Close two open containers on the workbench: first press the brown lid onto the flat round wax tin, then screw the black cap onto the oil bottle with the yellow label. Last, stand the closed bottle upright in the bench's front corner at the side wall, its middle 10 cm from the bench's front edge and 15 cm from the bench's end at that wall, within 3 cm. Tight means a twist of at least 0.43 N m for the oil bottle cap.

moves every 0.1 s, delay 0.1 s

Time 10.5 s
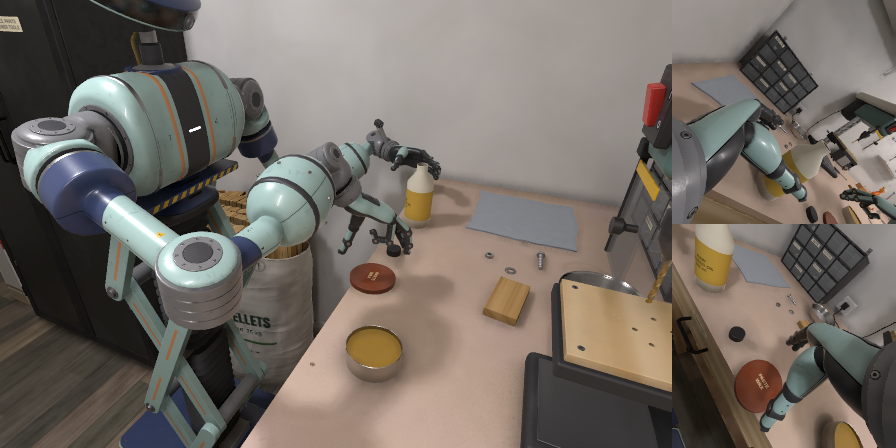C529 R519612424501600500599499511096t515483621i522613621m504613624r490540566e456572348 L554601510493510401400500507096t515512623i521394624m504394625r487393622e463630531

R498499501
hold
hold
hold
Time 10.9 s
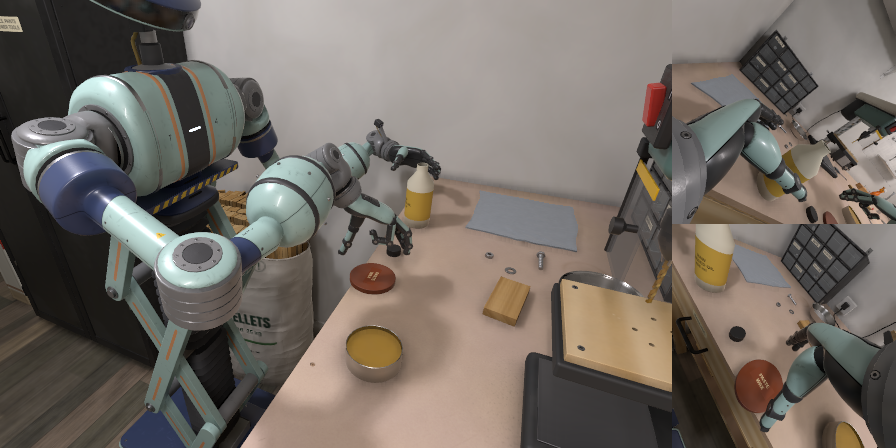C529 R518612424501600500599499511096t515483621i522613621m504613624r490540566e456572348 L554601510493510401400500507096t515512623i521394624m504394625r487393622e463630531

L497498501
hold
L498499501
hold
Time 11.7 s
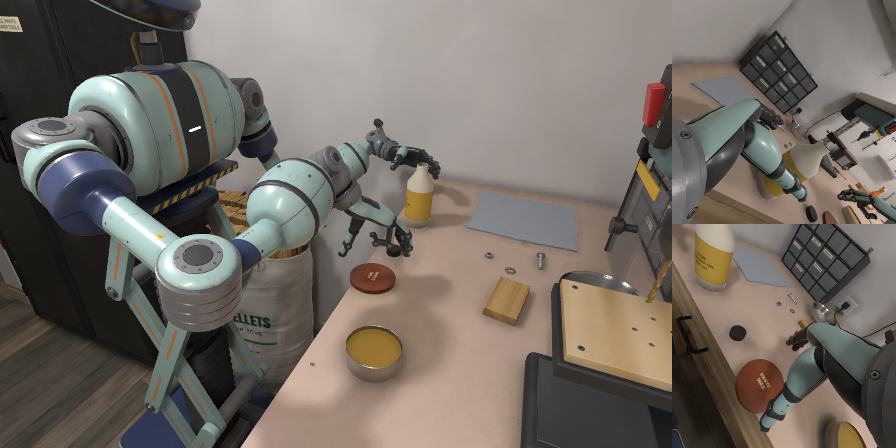C529 R519616424501600500599499511096t515483621i522613621m504613624r490540566e456574349 L554600510493510401400500507096t515512623i521394624m504394625r487393622e463630531

R499532504
R499528502
R499521502
R498514501
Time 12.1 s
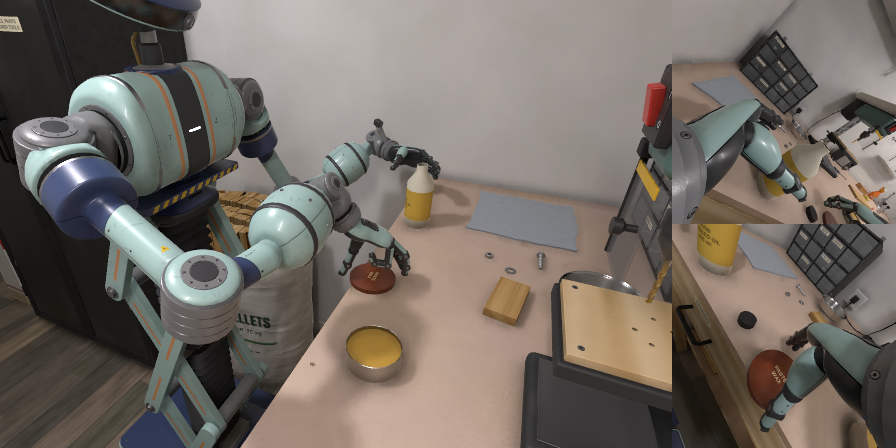C529 R519629425501600500599499511096t515483621i522613621m504613624r490540566e455580350 L554600510493510401400500507096t515512623i521394624m504394625r487393622e463630531

R498509501
hold
R498502500499500500500
R499502500
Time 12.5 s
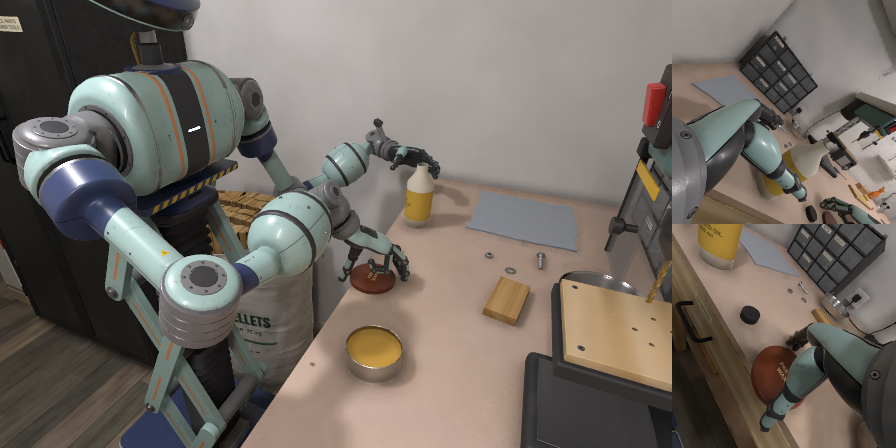C529 R518630426502600500599498511096t515483621i522613621m504614624r490540566e454581350 L554600510493510401400500507096t515512623i521394624m504394625r487393622e463630531

Rm500499501
Rt500507502i502491503m502491501
Rt500510503i502488504m502488501
Rt500512503i501486503m502485501
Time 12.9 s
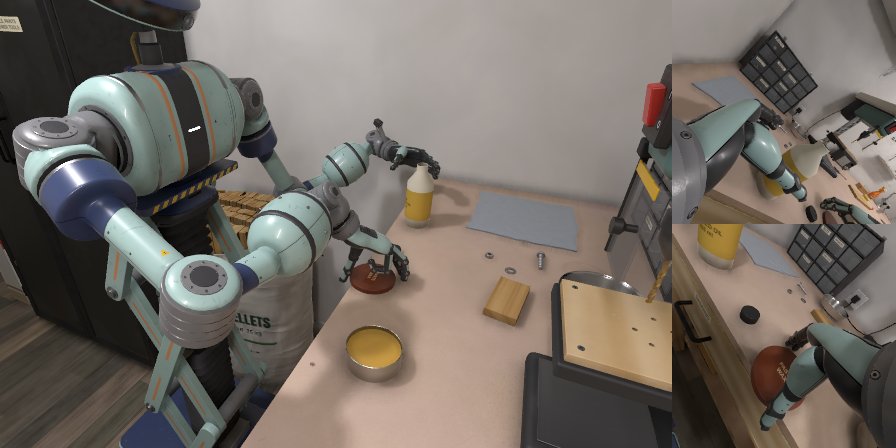C529 R519630425502600500599498511096t515488622i523606624m505610624r490540566e454581350 L554600510493510401400500507096t515512623i521394624m504394625r487393622e463630531

Rt500509502i500490501m501484501
Rt500506503i500495502m500497502
Rt501514505i500492503m500499502r500500498
Rt501520505i499488503m500497502r500500497
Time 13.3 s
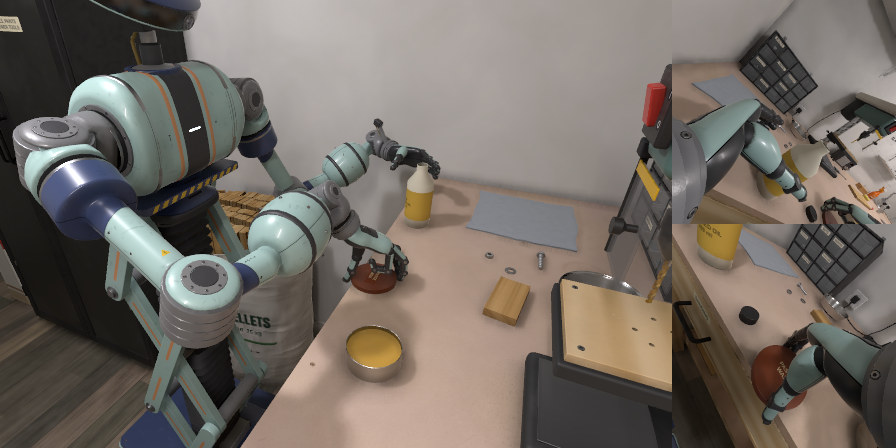C529 R519630426502600500599498511096t515491624i524603625m506604625r490540566e454581350 L554600510493510401400500507096t515512623i521394624m504394625r487393622e463630531

Rt501520503i499486502m500494501r500500497
Rt500518503m500493501r500500497
Rt500517503i499485503r500500497
Rr500500497
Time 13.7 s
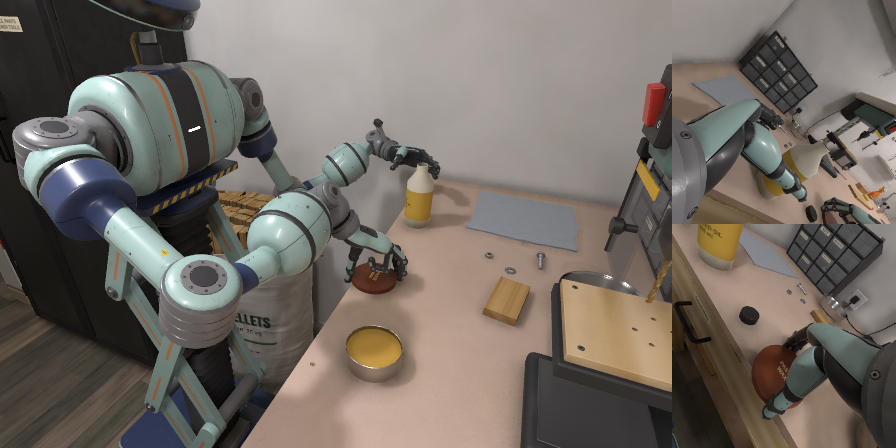C529 R519630426503600500599497511095t515493625i524603625m506603625r490540561e454581350 L554600510493510401400500507096t515512623i521394624m504394625r487393622e463630531

Rr500500497
hold
R498501501t502518503r500501497
R498492501
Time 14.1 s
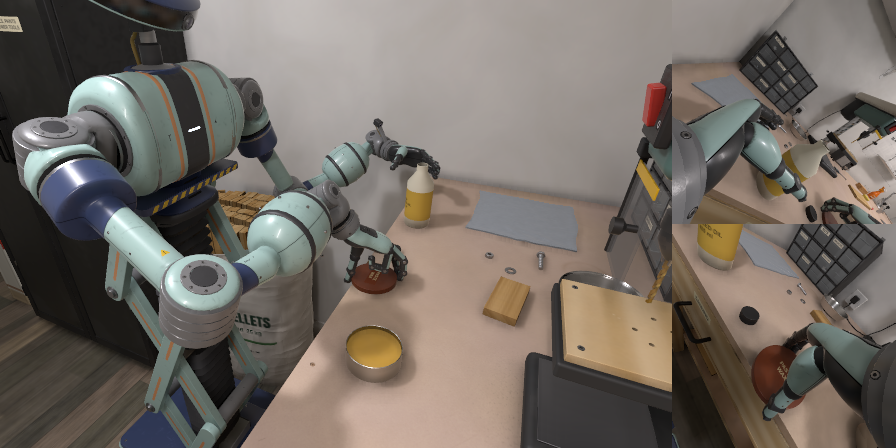C529 R519630426502600500599498511095t515493625i524603625m506604625r490540559e454581350 L554600510493510401400500507096t515512623i521394624m504394625r487393622e463630531

R498480500
R498464498500501501500t501517503i498486503r500501499e504485497
R497457492500502501500
R495465478500505501500
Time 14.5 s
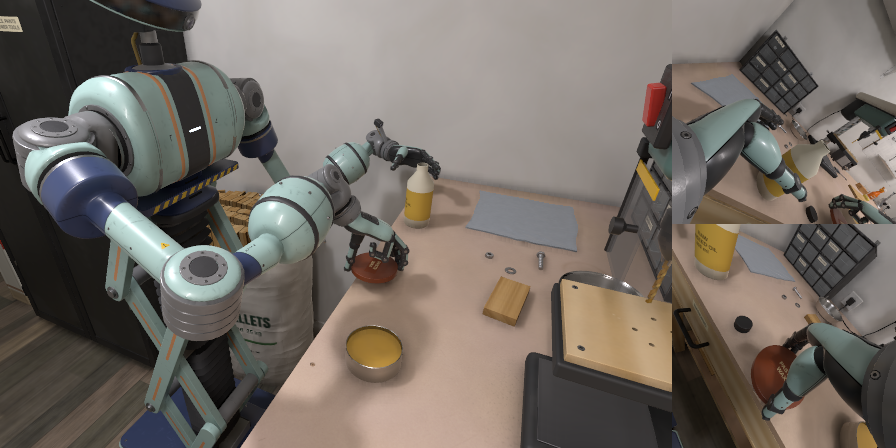C529 R518618424501600500600499509095t516493625i524602625m506603626r490542557e456575349 L554600510493510401400500507096t515512623i521394624m504394625r487393622e463630531

R496478463500508500500r500501499
R496491455500510500500
R495498451500510500500
R495501451500510500500
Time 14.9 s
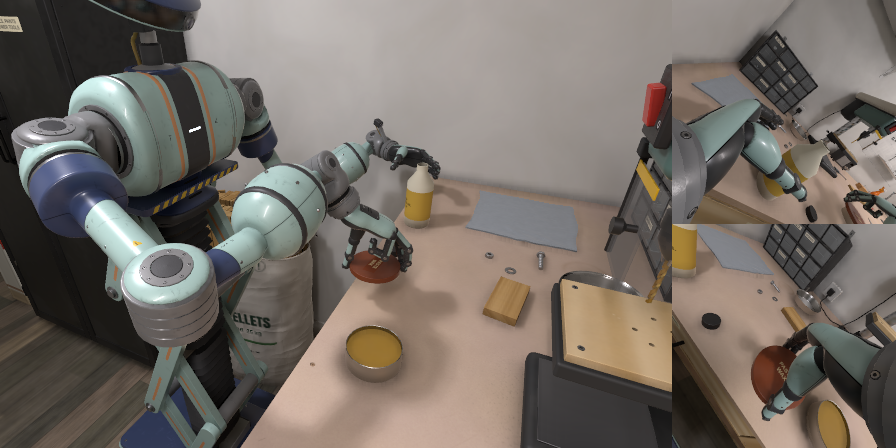C529 R517613403501600500600499495095t516493625i524602625m506602626r490543556e448571338 L554600510493510401400500507096t515512623i521394624m504394625r487393622e463630531

R495502452500511500500
R495501452500511500500
R495501452500510500500
R496501451500511500500
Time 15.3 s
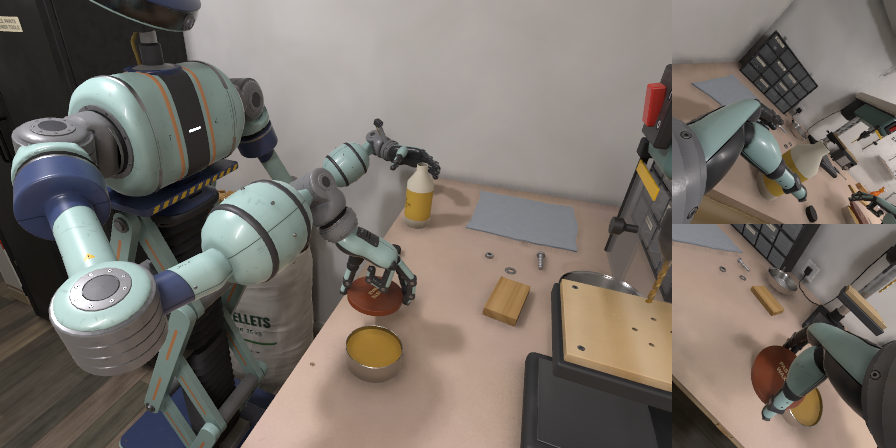C529 R516613383501600500598499479095t516493625i524602625m506602626r490543556e436570328 L554600510493510401400500507096t515512623i521394624m504394625r487393622e463630531

R496503454500510500500
R496507466500508500500
R497510479499505500500
R498507491
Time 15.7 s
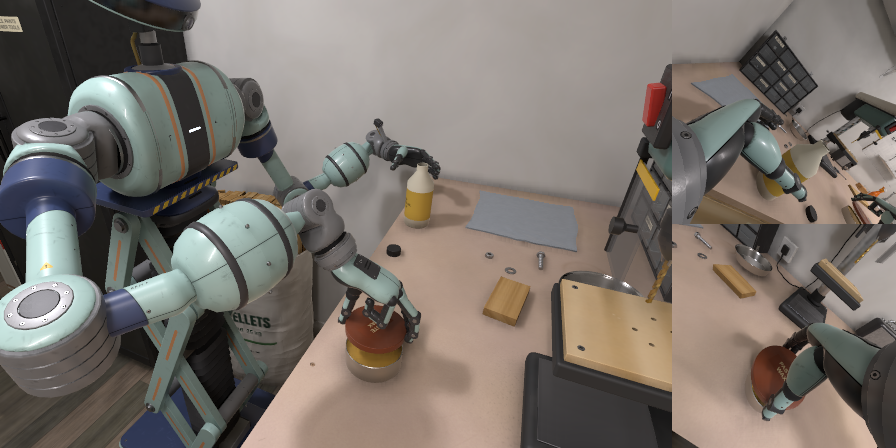C529 R515617370501600499595499469095t516493625i524602625m506602626r490543556e428570324 L554600510493510401400500507096t515512623i521394624m504394625r487393622e463630531

hold
R499500501
Rt499518503i499486502m501496500
hold
hold
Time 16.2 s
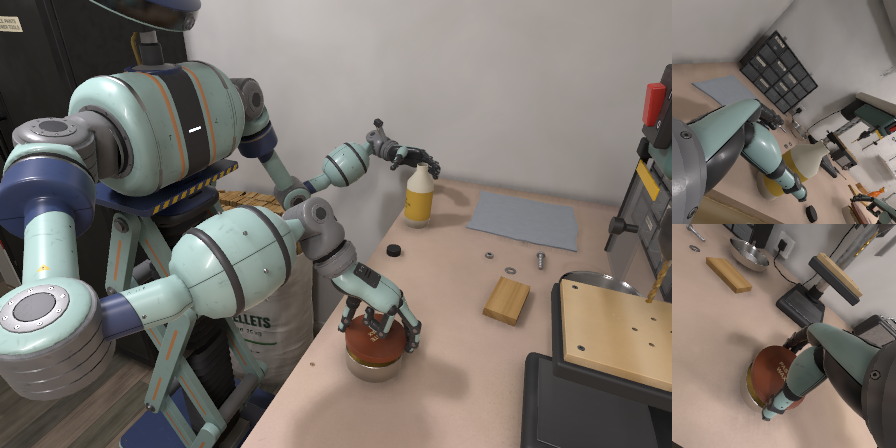C529 R515617369501600499595499469094t515493624i524602625m506603625r490543556e427571323 L554600510493510401400500507096t515512623i521394624m504394625r487393622e463630531

hold
R499499502
Rt502518503m500495501
hold
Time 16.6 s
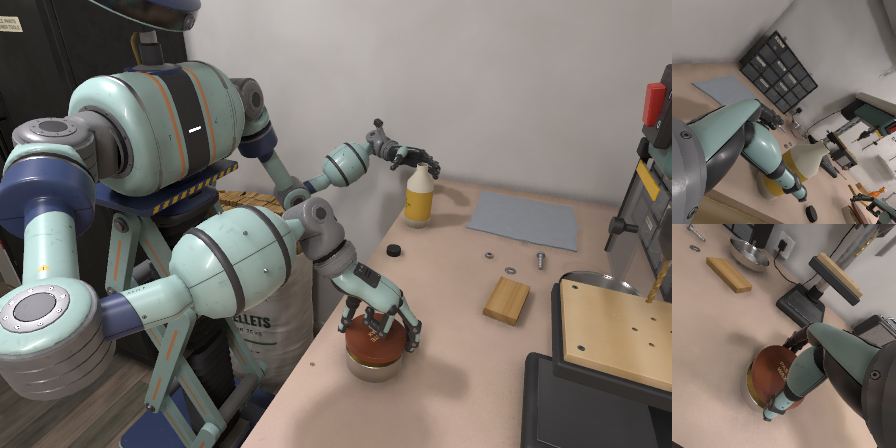C529 R515617370501600499595499469094t514493624i524602625m506603625r490543556e428571324 L554600510493510401400500507096t515512623i521394624m504394625r487393622e463630531

hold
R498502501
R498505502
R498507502499500499500
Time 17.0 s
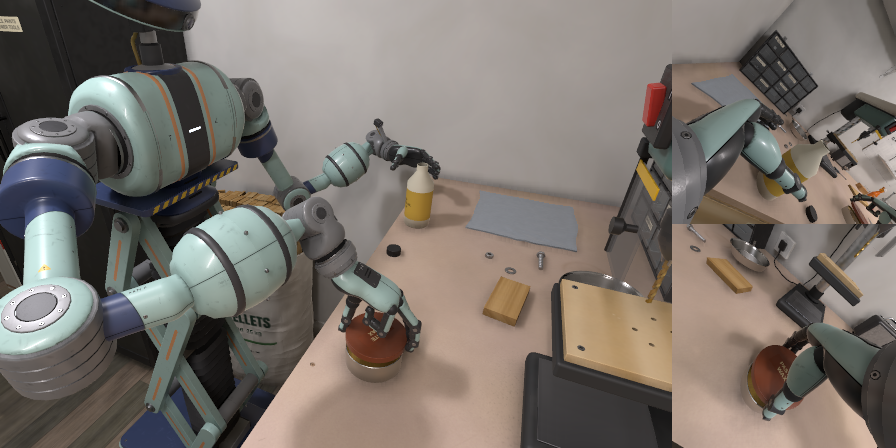C529 R515618370500600499595499469094t515493625i524602625m506603626r490543556e428571324 L554600510493510401400500507096t515512623i521394624m504394625r487393622e463630531

R498507502
R497507502
R498506502499500500500
R499505501
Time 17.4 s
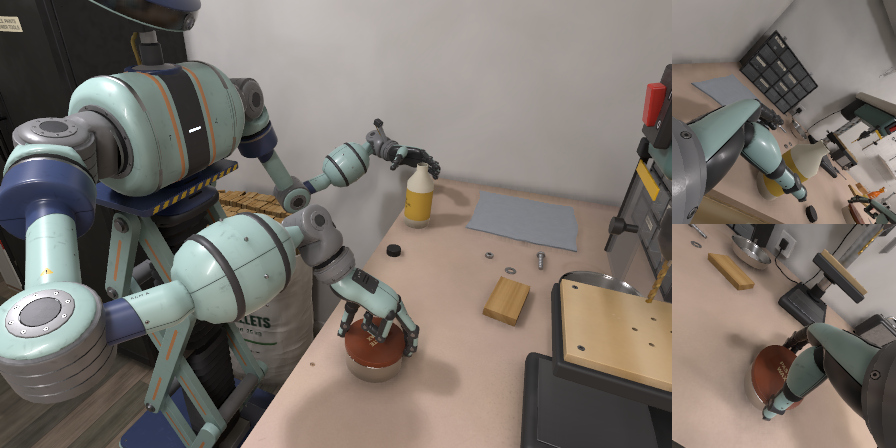C529 R515621370501600498595498469094t515493625i524602625m506603626r490543556e427573324 L554600510493510401400500507096t515512623i521394624m504394625r487393622e463630531

R499505501t502517503i498485503e505508505
R498504500
R498503500
hold
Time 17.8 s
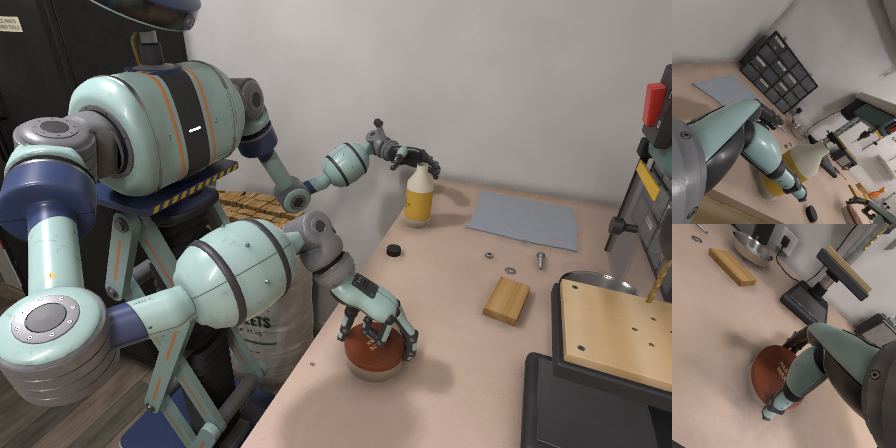C529 R515623370501600498595498470094t516493625i524602625m506602626r490543556e427575324 L554600510493510401400500507096t515512623i521394624m504394625r487393622e463630531

hold
hold
Rt500513502i499488502m500497500 L499505491
Rt500504501i500496501m500499500 L499510481
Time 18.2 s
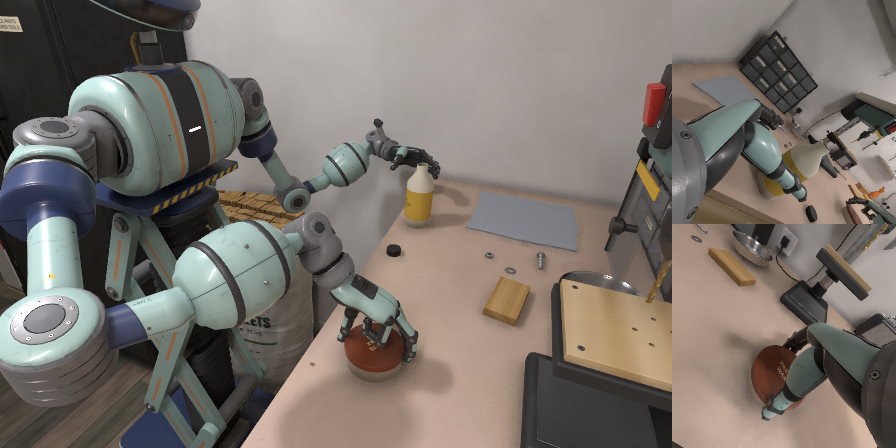C529 R515623370501600497595498469095t516493625i524602625m506603626r490543556e427575324 L554601509493510401400500507096t515512623i521394624m504394625r487393622e463630530

R499500501t500499500i500501500m500501500 L499514469
R499498501 L499514461
R499495501i500501500m500501500 L497510460
R498491501t501500500m500501500 L496504464
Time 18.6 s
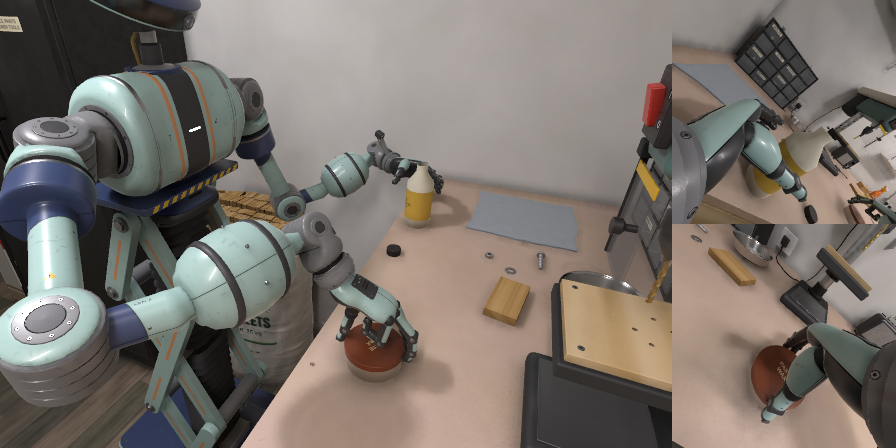C529 R515623370501600498595498469096t516491624i524605624m506604626r490543556e427574324 L554607492493510401400500507096t515512623i521394624m504394625r487393622e459634522

R498488501t500498499i500502499m500501500 L497501472
R498488501 L497501479
R499492501i500503499m500501500r500499502 L497500486500500500500e504499499
Ri500501500r500499505 L498500490e504498506
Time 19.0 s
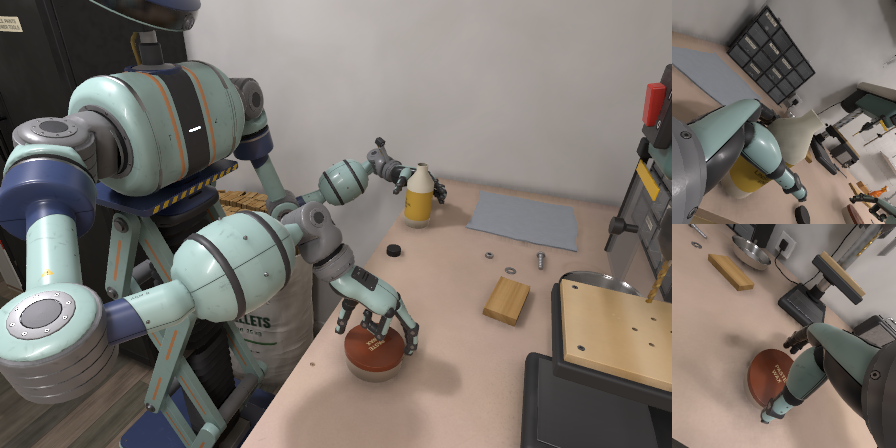C529 R515619370501600498595498470096t516489623i524606624m506605626r490542556e428573324 L553607484493510401400500507096t515512623i521394624m504394625r487393622e457635518

Rt499499500m500501500r500497506
Rr500498506 L499499499
Rr500499505
Ri500499500r500500504
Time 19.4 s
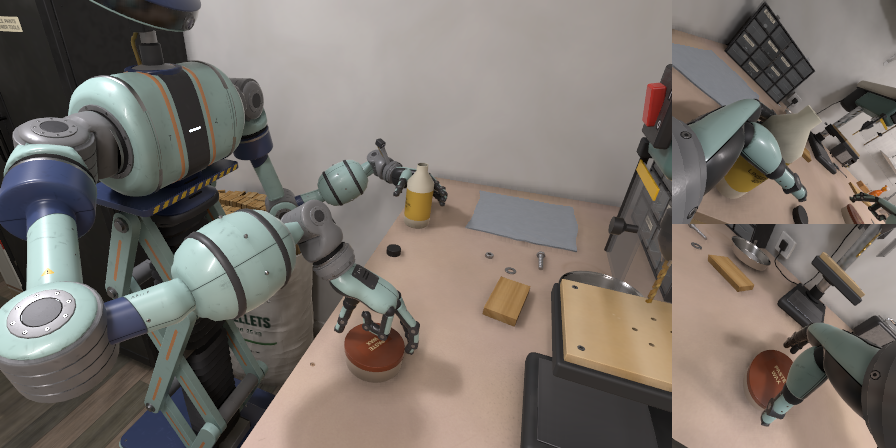C529 R515619370501600498595498470096t515488623i524607624m506605626r490540564e428573324 L553607482493510401400500507096t515512623i521394624m504394625r487393622e457635520

Rt500502501i500494502m501499500 Lt500499501i500501501m500502500r500502500
R499498499501500500500t500505501i500491501m501496499 Lt500495501i500505501m500505500r500505500
R499497498502500500500t500508501i500489501m500492499 Lt500492501i500508501m500508500r500508500
R499497498502500500500t500510501i500489500m500490500 Lt500490501i500510501m500510500r500510500
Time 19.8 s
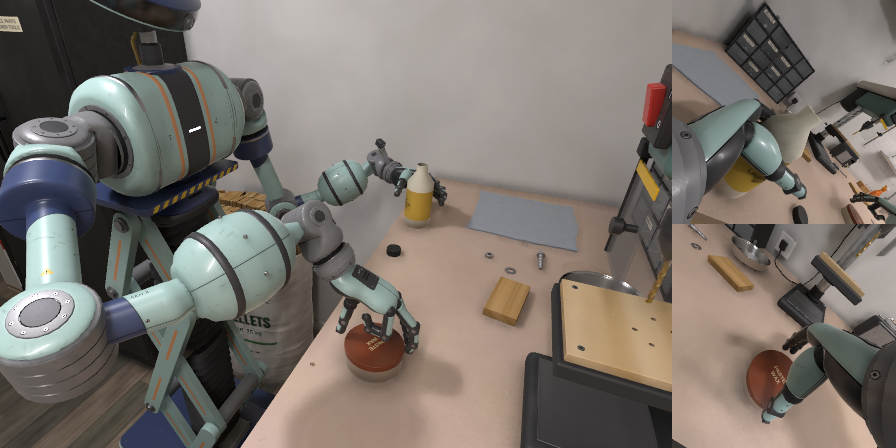C529 R515618370501600499595499469088t515494624i524595625m506600625r490540566e427572324 L553607482493510401400500507090t515506624i521401625m504400625r488400622e457635519

R499498500t500510500i500495500m500489500 Lt500489500i500510500m500511500r500511500
Rt500505500i500495500m500494500 Lt500489500i500510500m500511500r500511500
R499500502t500505500i500497500m500495500 Lt500489500i500510500m500511500r500511500
Rt500504500i500498500m500498500 Lt500489500i500511500m500511500r500511500
